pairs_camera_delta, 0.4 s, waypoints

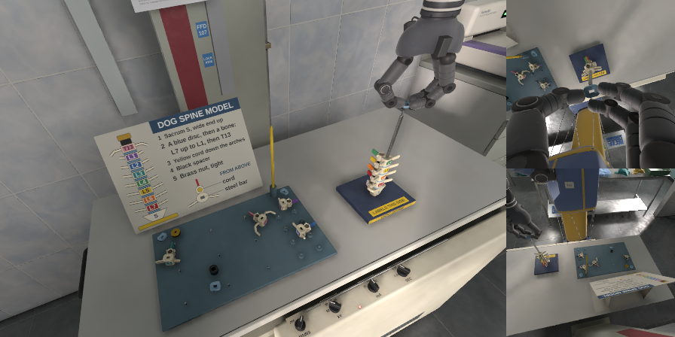R 346 -141 562, 9 74 66, 100 -7 -6, 10, tips 0 -20 159, 15 19 161, -15 6 158. Base. Camera 616, -9 -74 -67

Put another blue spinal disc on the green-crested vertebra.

position x=+1 y=+29 z=+26 rotation rx=-2.7 ry=+3.9 rz=+2.7 grip=-10 thumb thumb_x=+0 thumb_y=+5 thumb_z=-2 index index_x=+0 index_y=-7 index_z=-3 middle middle_x=+0 middle_y=+1 middle_z=+0 | base forward=+0 left=+0 turn_left=+0.0
